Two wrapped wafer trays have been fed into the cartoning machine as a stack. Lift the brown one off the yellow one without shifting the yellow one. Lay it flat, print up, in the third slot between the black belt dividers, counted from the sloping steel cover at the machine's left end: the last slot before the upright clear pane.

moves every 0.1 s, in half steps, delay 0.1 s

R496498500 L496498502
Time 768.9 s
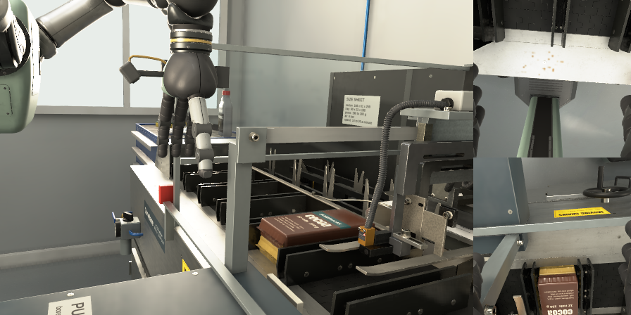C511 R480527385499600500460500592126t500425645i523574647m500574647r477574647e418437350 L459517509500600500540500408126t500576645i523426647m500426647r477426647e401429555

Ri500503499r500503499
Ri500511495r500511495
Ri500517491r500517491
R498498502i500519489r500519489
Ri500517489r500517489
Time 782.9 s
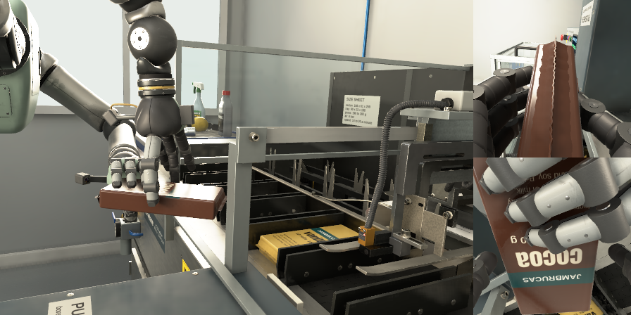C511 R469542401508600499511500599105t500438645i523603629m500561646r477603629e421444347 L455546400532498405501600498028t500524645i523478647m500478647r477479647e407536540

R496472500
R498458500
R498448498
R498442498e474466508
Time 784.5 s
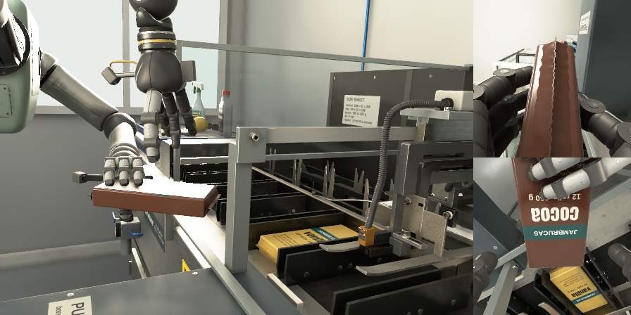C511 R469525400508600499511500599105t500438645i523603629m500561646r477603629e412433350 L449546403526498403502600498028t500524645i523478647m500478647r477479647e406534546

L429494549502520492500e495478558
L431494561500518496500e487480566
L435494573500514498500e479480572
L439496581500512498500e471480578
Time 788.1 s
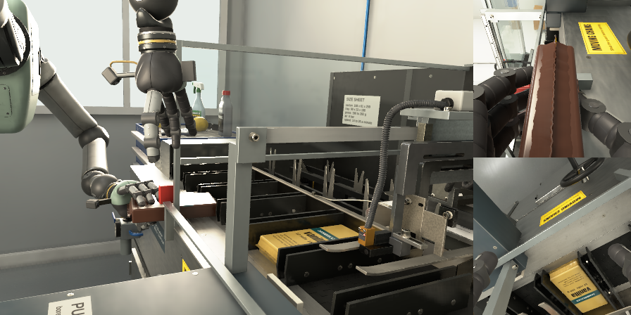C511 R469525400508600499511500599105t500438645i523603629m500561646r477603629e412433350 L455569450568499427506600504028t500524645i523478646m500479647r477479647e377548569

L520502508t500494499i500503499m500503499r500502499
L508502504t500498500i500501500m500501500r500501500
Lt500501500i500499500m500499500r500499500
hold
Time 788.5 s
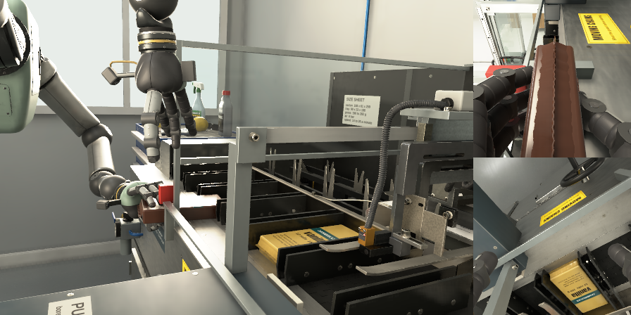C511 R469525400508600499511500599105t500438645i523603629m500561646r477603629e412433350 L457570450568499427506600504031t500526646i523477647m500478647r477479646e378547569

Lt500500499i500499500m500499500r500498500
Lt500500499m500498500r500498500
Lt500502500i500497500m500496500r500496500
Lt500506500i500494500m500493500r500492500
Lt500508500i500493500m500493500r500492500
Lt500505500i500495500
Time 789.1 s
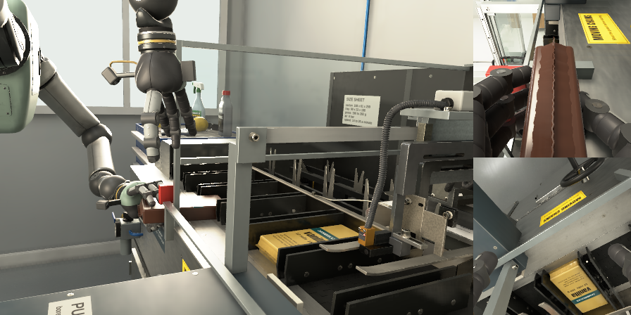C511 R469525400508600499511500599105t500438645i523603629m500561646r477603629e412433350 L457570450568499427506600504041t500531645i523472647m500472647r477472647e378547569

hold
hold
hold
L498500502
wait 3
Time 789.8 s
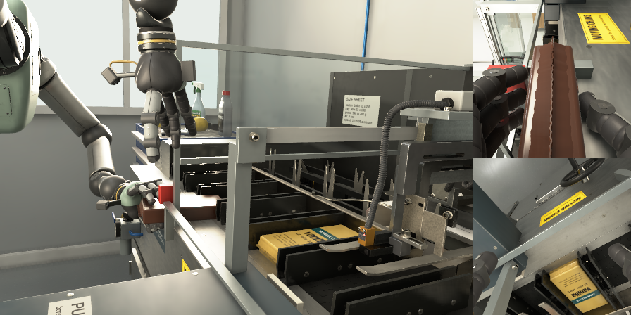C511 R469525400508600499511500599105t500438645i523603629m500561646r477603629e412433350 L457570451568499427506600504046t500533645i523469647m500469647r477469647e378547569

L486498498498500502500
L472496494
L456496489
L444496485t500498500i500502500m500502500r500502500
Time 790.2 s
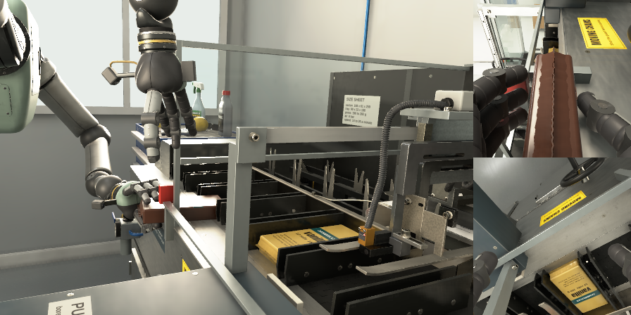C511 R469525400508600499511500599105t500438645i523603629m500561646r477603629e412433350 L452570449568499427505600503046t500533645i523469647m500469647r477469647e375548569

L434496483502500504500t500495500i500505500m500506500r500505500
L434494481506500508500e484504506
L452488487514502514500t500495500i500506500m500506500r500505500
L472484490520506522500t500494500i500506500m500506500r500505500
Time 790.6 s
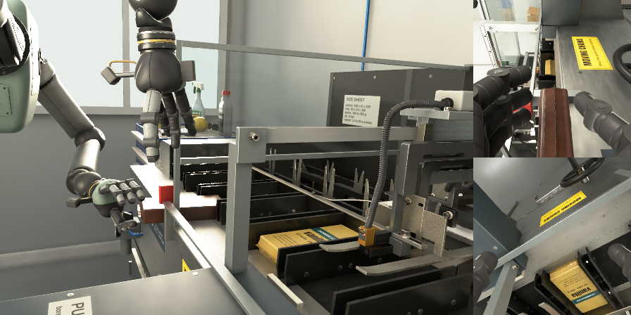C511 R469525400508600499511500599105t500438645i523603629m500561646r477603629e412433350 L439569445567510426497599510035t500528645i523475647m500476647r477475647e372549571

L484482494522506528500i500506500m500506500r500505500
L488482498524506528500t500495500i500506500m500506500r500505500
L490486498524508528500t500495500i500506500m500506500r500505500
L490486498524508528500t500495500i500506500m500506500r500505500
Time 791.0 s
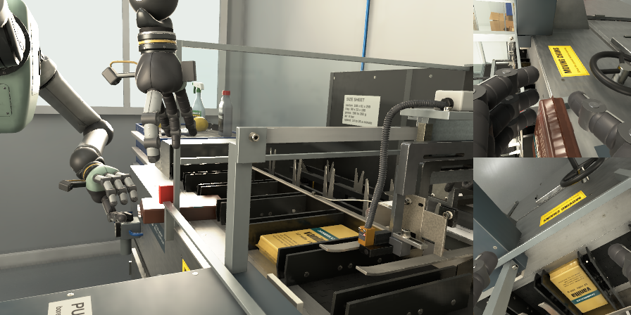C511 R469525400508600499511500599105t500438645i523603629m500561646r477603629e412433350 L437566444560533427480594526024t500523645i523481647m500482647r477480647e381541574

L492490500526506526500t500495500i500506500m500506500r500505500
L494494502528506524500t500495500i500506500m500506500r500505500e582432487
L494500504530508524500t500495500i500506500m500506500r500505500
L496502506530508524500t500495500i500506500m500506500r500505500
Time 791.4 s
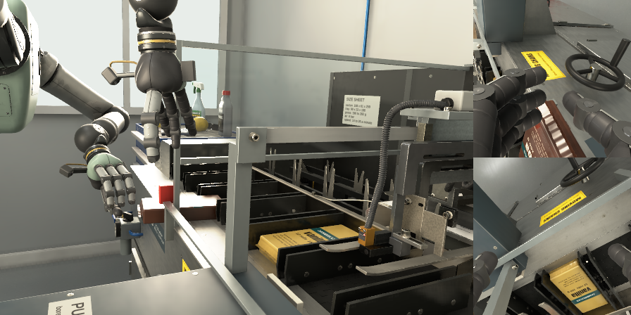C511 R469525400508600499511500599105t500438645i523603629m500561646r477603629e412433350 L436566445547559434465581548010t500517645i523488647m500489647r477486647e397528572

L496504506528508520500t500495500i500506500m500506500r500505500
L496504506526508518500t500495500i500506500m500506500r500505500
L494506506522506516500t500495500i500505500r500505500
L496504506518504512500t500495500r500505500
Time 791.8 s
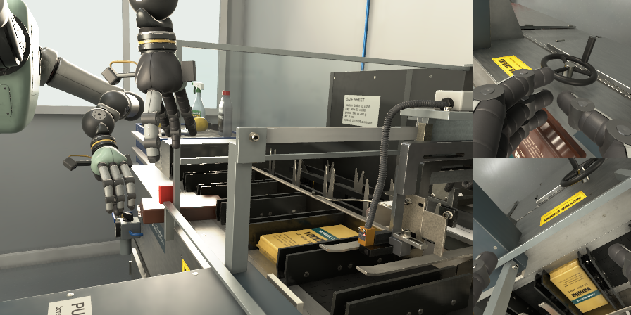C511 R469525400508600499511500599105t500438645i523603629m500561646r477603629e412433350 L435567446536575444459567562000t500512645i523494647m500495647r477491647e410516563

L496502506514504508500t500495500r500505500
L496502504510502506500t500494500r500504500
Lt500496498i500502499m500503498r500502499
Lt500496498i500502499m500503498r500501499
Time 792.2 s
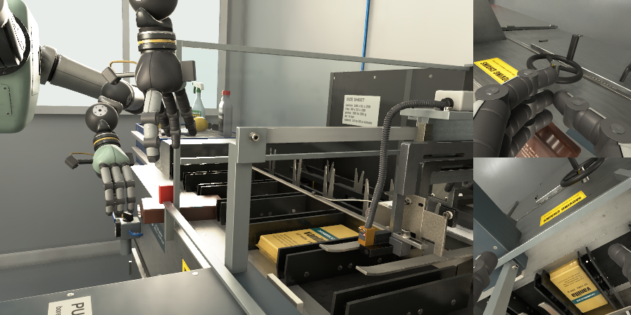C511 R469525400508600499511500599105t500438645i523603629m500561646r477603629e412433350 L435568446533579448458561566000t500509645i523497647m500494647r477496646e414512559

Lr500501499
hold
L500500502t500497499
L508500504500502500500
L518500508
L528498512
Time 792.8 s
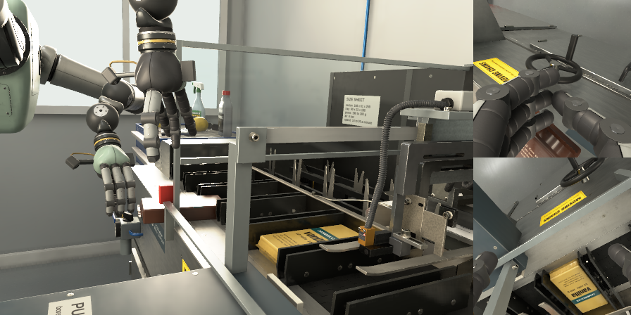C511 R469525400508600499511500599105t500438645i523603629m500561646r477603629e412433350 L437568447532579448458561567000t500508645i523497646m500494647r477496646e413512560

L532498514
L536498516e498490512
L538498516e500486512
L544498517e498492512
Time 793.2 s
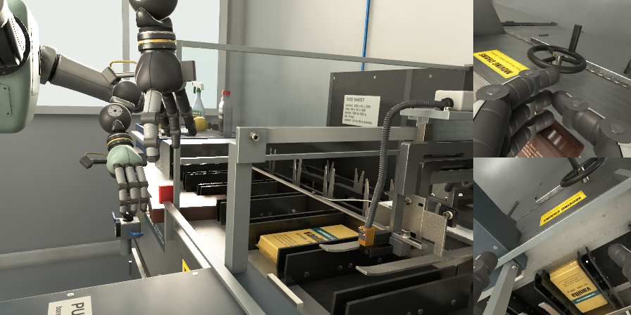C511 R469525400508600499511500599105t500438645i523603629m500561646r477603629e412433350 L445568450532579448458561567000t500508645i523497646m500494647r477496646e413510562

L546498519e496498512
L548498521e498494508
L552498521e500492508
L556498519e504490500
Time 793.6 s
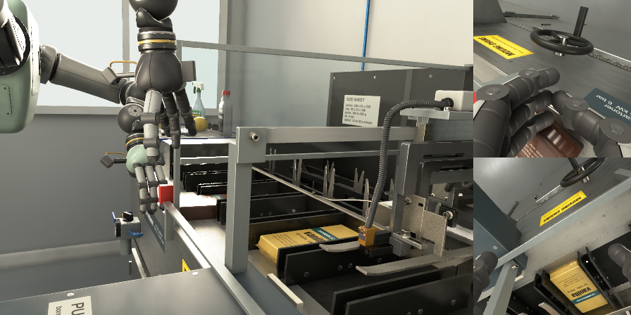C511 R469525400508600499511500599105t500438645i523603629m500561646r477603629e412433350 L457568454532579448458561567000t500508645i523497646m500494647r477496646e412509564

L560498517e506490496
L562496515500500498500e508490492
L560498515e508490490
L552498513m500503499
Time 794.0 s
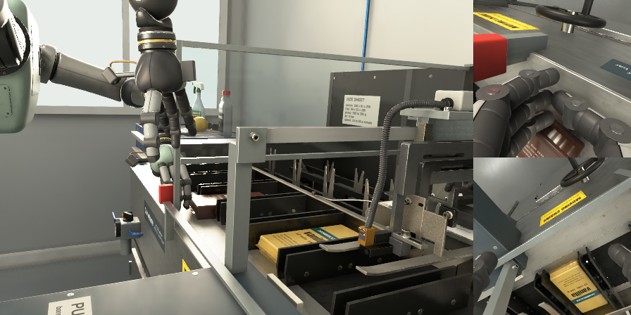C511 R469525400508600499511500599105t500438645i523603629m500561646r477603629e412433350 L469568457532579448458561567000t500508645i523497646m500494647r477496646e414506562

L544498511
L532498508
L522498506
L508498504
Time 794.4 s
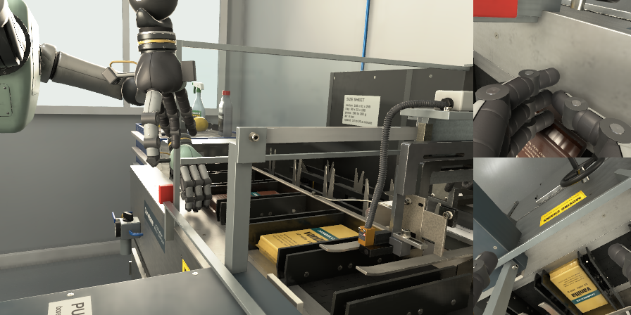C511 R469525400508600499511500599105t500438645i523603629m500561646r477603629e412433350 L478568459532579448459561567000t500508645i523497646m500494647r477496646e415505560

hold
hold
L484490504
L470482508t500498499m500503499
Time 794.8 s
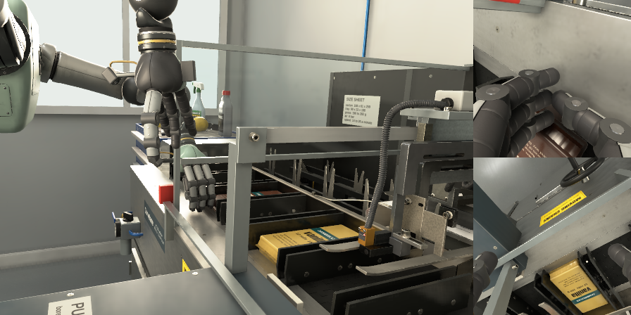C511 R469525400508600499511500599105t500438645i523603629m500561646r477603629e412433350 L478568459532579448458561567000t500508645i523497646m500494647r477496646e415505561

L458470513t500506500i500492501m500494500r500492501
L446458515498500500500t500521501i500477502m500482501r500479502
L438448519t500528500i500472500m500470499r500474501
L436442523t500527500i500478500r500473500e486468536
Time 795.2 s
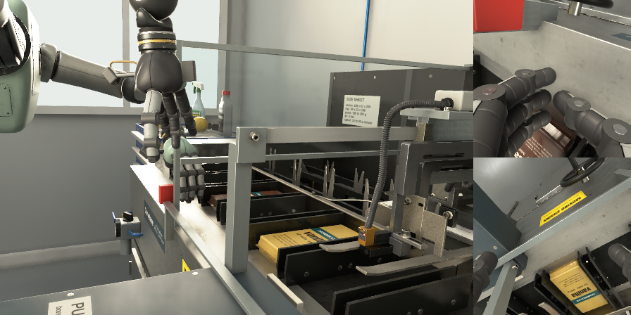C511 R469525400508600499511500599105t500438645i523603629m500561646r477603629e412433350 L469561462533578447458562566015t500517646i523485648m500485648r477485647e412503568

L442438525i500481499m500482499r500481499
L450444525
L462454520
L474466514
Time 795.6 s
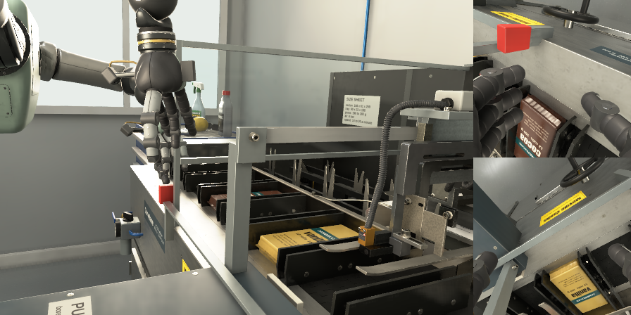C511 R469525400508600499511500599105t500438645i523603629m500561646r477603629e412433350 L458548467533578447459562566058t500539645i523464647m500463647r477463647e409496575

L486482508i500499500
hold
L498498500
L498498500
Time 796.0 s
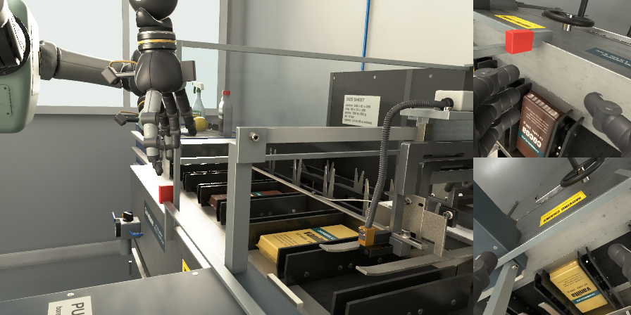C511 R469525400508600499511500599105t500438645i523603629m500561646r477603629e412433350 L456545469533578447458562566060t500540645i523462647m500462647r477462646e408495576

hold
hold
hold
hold
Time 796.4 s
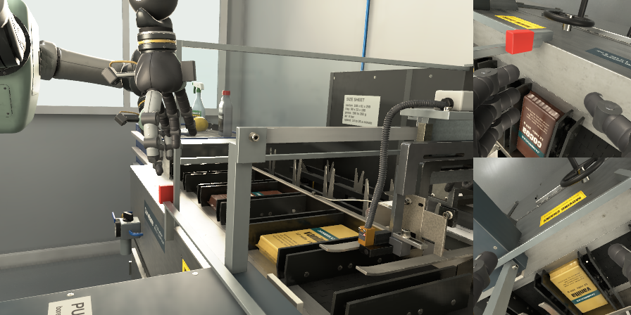C511 R469525400508600499511500599105t500438645i523603629m500561646r477603629e412433350 L456545469533578447458562567060t500540645i523462647m500462647r477462646e408495576

hold
hold
hold
hold
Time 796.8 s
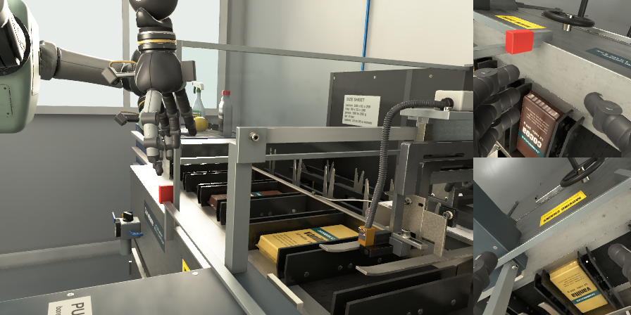C511 R469525400508600499511500599105t500438645i523603629m500561646r477603629e412433350 L456545469533578447458562567060t500540645i523462647m500462647r477462646e408495576

done
